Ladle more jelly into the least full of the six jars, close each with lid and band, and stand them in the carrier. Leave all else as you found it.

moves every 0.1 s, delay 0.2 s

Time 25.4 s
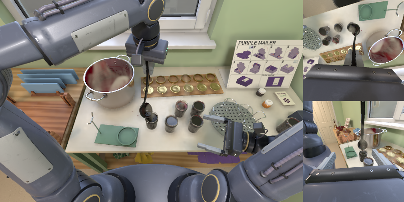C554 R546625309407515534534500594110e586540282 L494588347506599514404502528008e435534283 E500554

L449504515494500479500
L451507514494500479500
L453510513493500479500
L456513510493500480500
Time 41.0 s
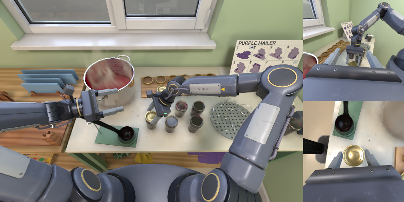C554 R498662343454588489476500597069e591578322 L470612334592515537538500407081e411539268 E500554

R501496499
R501490499
R500486506500502500500
R499485517500506501500
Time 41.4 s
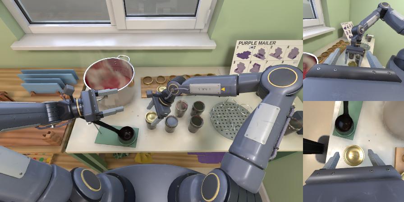C554 R498662343454588489476500597086e591577322 L470612334592515537538500407081e411539268 E500554

R498487532500511502500e495497501
R499491546500517502500
R498495557500520502500
R498499562500521503500
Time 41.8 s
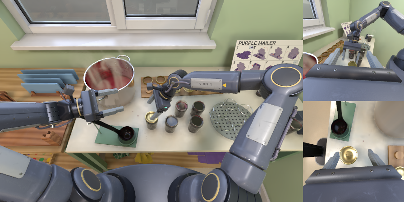C554 R498656351452587493485500599086e590575322 L470612334592515537538500407081e411539268 E500554

R498503563501522503500
R499506563501523503500
R499509562502522503500
R499513562502522503500e475516516
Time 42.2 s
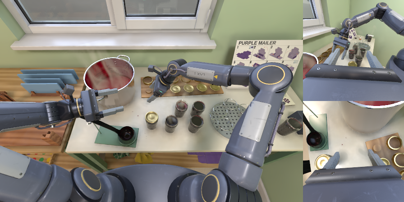C554 R496655377448585508516501599086e585579326 L470612334592515537538500407081e411539268 E500554

R499518561503522503500e471519517
R499522559503522503500e470525517
R500524551503520503500e471526515
R501524541503518503500
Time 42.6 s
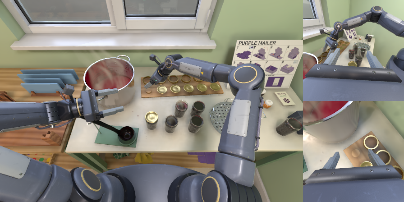C554 R496661404450583526547500588086e574587333 L470612334592515537538500407081e411539268 E500554

R501519528503513502500
R501509512
hold
hold
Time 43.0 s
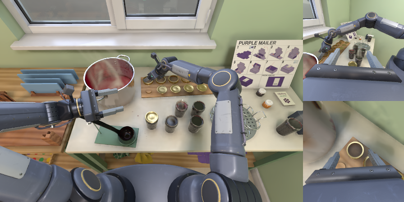C554 R495671422455580540568501574086e564596338 L470612334592515537538500407081e411539268 E500554

hold
R494511505500501500500
R488522510
R489525507
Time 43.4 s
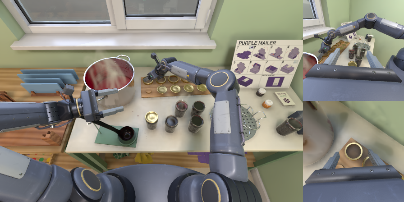C554 R495671423456580542568500573086e563597338 L470612334592515537538500407081e411539268 E500554

R497518502
R501513499
R502509498
R501505499
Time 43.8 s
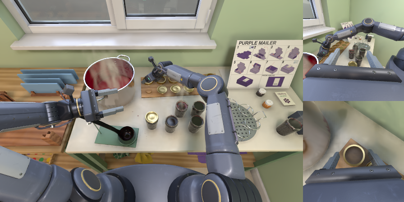C554 R492681426456580542569500573086e558606340 L470612334592515537538500407081e411539268 E500554

hold
hold
hold
hold
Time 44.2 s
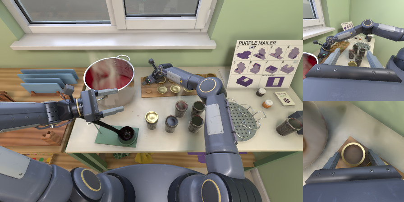C554 R492684426456580542569500572086e557608340 L470612334592515537538500407081e411539268 E500554

hold
hold
R501498498
hold
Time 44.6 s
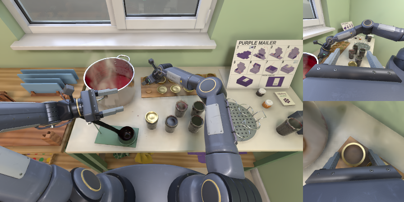C554 R492683426456580542569500572086e557608340 L470612334592515537538500407081e411539268 E500554

hold
hold
R500499500500500500460
R500499499500500500460
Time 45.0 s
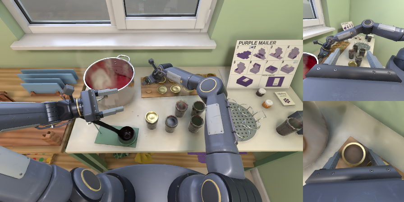C554 R492683426456580542569500572086e558608340 L470612334592515537538500407081e411539268 E500554

R500499499500500500460
R501499499500500500460
R500499499500500500490
R500499498500500500490
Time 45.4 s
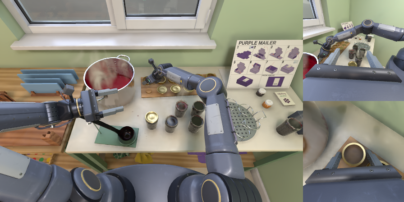C554 R492683426456580542569500572077e557608340 L470612334592515537538500407081e411539268 E500554

R501495498500500500490
R501487499
R501480493500497500500
R502477480500492500500
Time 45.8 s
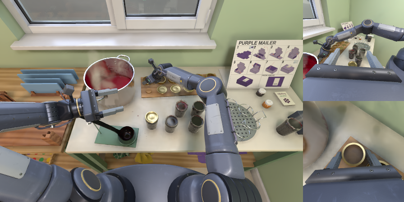C554 R492683426456580542569500572073e558607340 L470612334592515537538500407081e411539268 E500554

R504476465500487500500e529474492
R504473453500482500500e537472487
R505471444500479500500e540475485
R505471439499478501500e540478482
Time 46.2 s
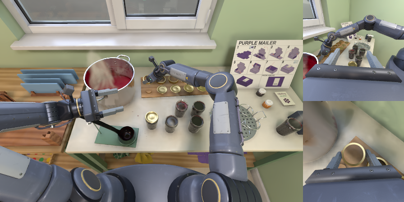C554 R493674418452580537561500579073e565598338 L470612334592515537538500407081e411539268 E500554

R505473437499478501500
R506474437499478500500
R506476435499477500500
R506479435499478500500
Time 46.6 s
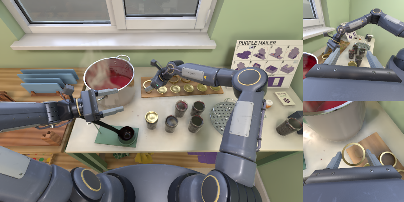C554 R495662394443580521534499594073e582588331 L470612334592515537538500407081e411539268 E500554

R507482434499478500500
R508486433500477501500
R507493439499480501500e519497485
R506499447499483500500e513498489
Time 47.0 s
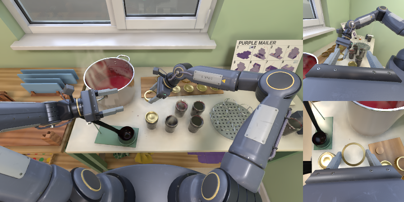C554 R498653366440580501502500600073e594582322 L470612334592515537538500407081e411539268 E500554

R504502463499488500500e508501494
R502501483500494500500
R500500495500498500500
hold
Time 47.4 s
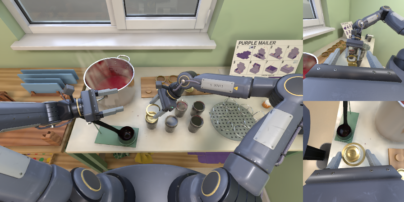C554 R501652345441580487478500597073e601581317 L470612334592515537538500407081e411539268 E500554

hold
hold
R497507498
R494515497
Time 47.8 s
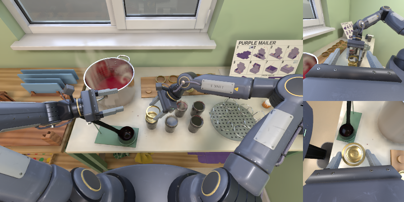C554 R501652344442580486476500597073e601581317 L470612334592515537538500407081e411539268 E500554

R495516498
R498514499
R500517499
R501520499
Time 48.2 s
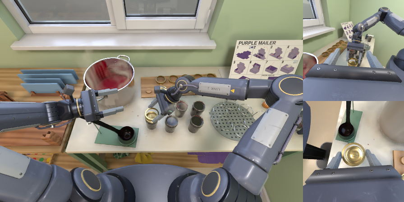C554 R499657343442580485476500597073e600584319 L470612334592515537538500407081e411539268 E500554

R500514499
hold
hold
hold
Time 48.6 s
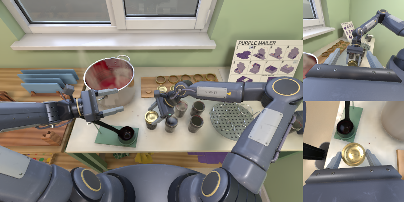C554 R499663344441579485476500597073e600588321 L470612334592515537538500407081e411539268 E500554

hold
hold
hold
hold
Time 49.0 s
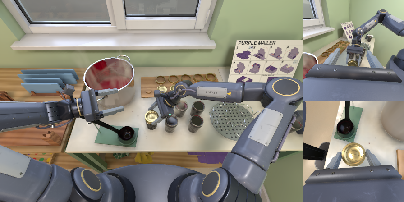C554 R499663344441579485476500597073e600588322 L470612334592515537538500407081e411539269 E500554

hold
hold
R500504500500500499513
hold
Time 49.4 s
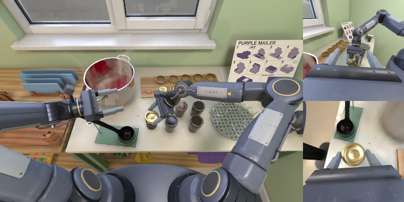C554 R499663344441579485476500597073e600588322 L470612334592515537538500407081e411539269 E500554

hold
hold
R500500499
R501499498
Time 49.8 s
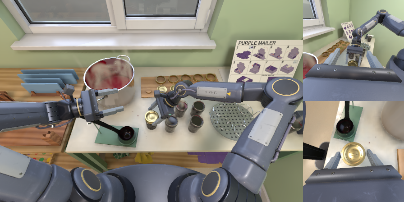C554 R499664344441580485476500597086e599588322 L470612334592515537538500407081e411539268 E500554

R501499498501496498500
R500497499503487492500
R499497499505478486500
R499499498507474484500
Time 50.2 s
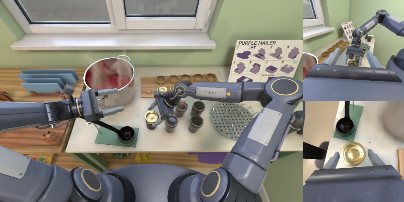C554 R499664343443580484474500597086e599588322 L470612334592515537538500407081e411539268 E500554

R500501498509471485500
R501502498511469486500
R502502499512468488500
R502502499512466490500
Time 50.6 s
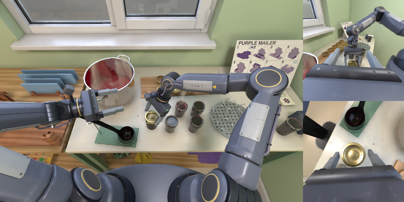C554 R499664343465591477445500584086e586584328 L470612334592515537538500407081e411539268 E500554

R502502500512465493500
R502502500512464495500
R501501500511461497500
R501500500510459499500
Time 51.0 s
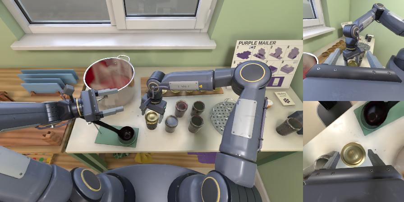C554 R500665343493599485409500541086e575581331 L470612334592515537538500407081e411539268 E500554

R501500500507459500500
R501500499505461500500
R500500499502469501500
R500500499501483501500
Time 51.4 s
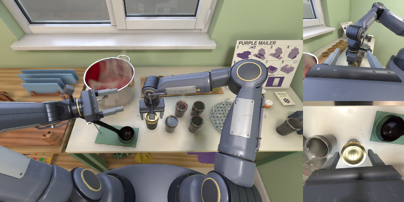C554 R500666344500600498402500482086e573581332 L470612334592515537538500407081e411539268 E500554

hold
hold
R501499499500501500460 L501499499500500500515
R501499499500501500460
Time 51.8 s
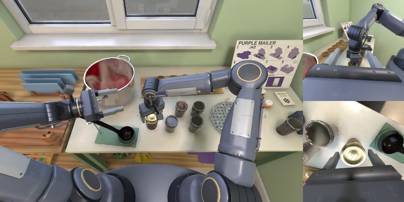C554 R500666344500600500411500454086e573582332 L470612334592515537538500407081e411539268 E500554

R501500499500500500460
R500500499
R500500499500500500460
R500499499500500500490
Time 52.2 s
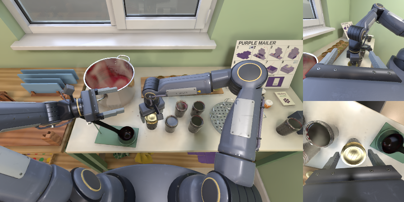C554 R500666344500600500411500454081e573582332 L470612334592515537538499407096e411539268 E500554

R500499499500500500490
R500502499500500500490
R500505499500501500500
R500506499500516500500
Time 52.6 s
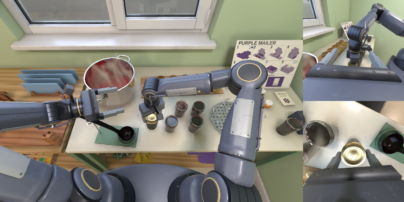C554 R500666344500600500411500454073e573582332 L470612334592515537538499407096e411539268 E500554

R500506499500535500500 L500500499
R500507499500545500500
R500507499500548500500
R500507499500549500500
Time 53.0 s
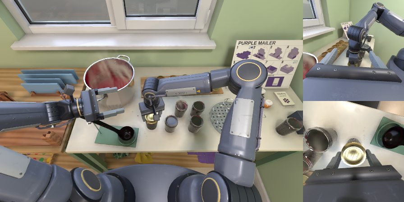C554 R500666344500600500405500469073e572580332 L470612334592515537538500407096e411539269 E500554

R500507499500549500500
R500507499500549500500
R500507499500549500500
R500507499500548500500
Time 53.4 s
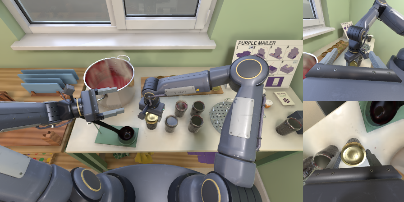C554 R500666344500600500411500545073e570576331 L470612334592515537538499407096e411539269 E500554

R500507499500548500500
R500507499500548500500
R500507499500548500500
R500507500500548500500
